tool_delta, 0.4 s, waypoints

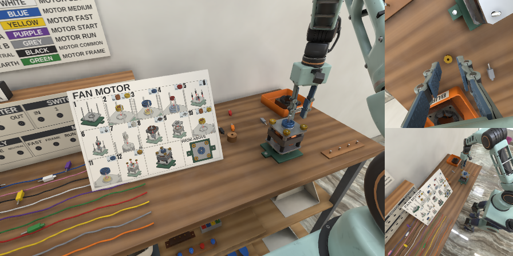R 368 408 628, 0 100 -1, -100 0 -8, 34. Base. Camera 489, -3 59 81, 100 6 0

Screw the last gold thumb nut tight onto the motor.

R495496533501499469500
